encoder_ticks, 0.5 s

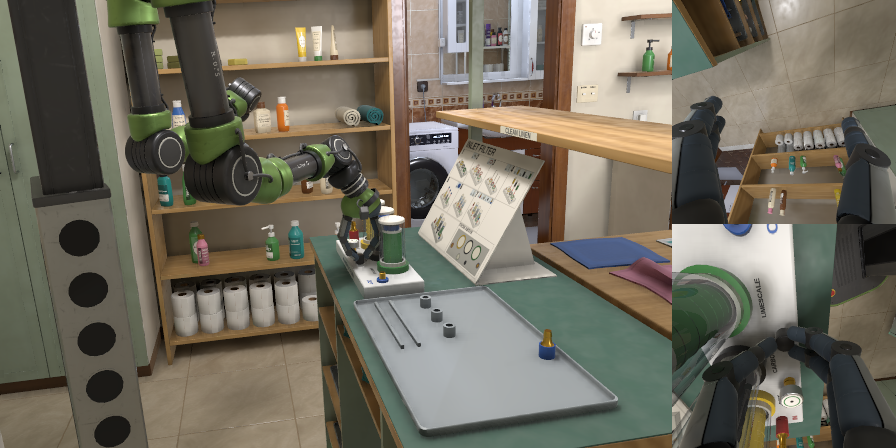R joints -32 1 92 -29 -69 -124, 463 -32 923, -5 3 -100, -95 32 6, 10, tips 0 -15 145, 12 12 146, -12 11 145. L joints 32 -5 119 -41 -113 -82, 344 462 1051, 17 10 -98, -78 62 -7, 126, tips 0 75 145, 12 -74 147, -12 -74 147. Torso joints 806. Base. Camera -161 -1171 1345, 43 86 -26, 89 -46 -5
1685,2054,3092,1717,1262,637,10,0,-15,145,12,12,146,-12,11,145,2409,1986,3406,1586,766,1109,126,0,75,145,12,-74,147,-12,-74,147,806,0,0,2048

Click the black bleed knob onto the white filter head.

1686,2059,3056,1712,1287,650,0,0,2,137,12,-1,140,-12,-2,140,2408,1989,3403,1585,764,1110,126,0,75,145,12,-74,147,-12,-74,147,806,0,0,2048
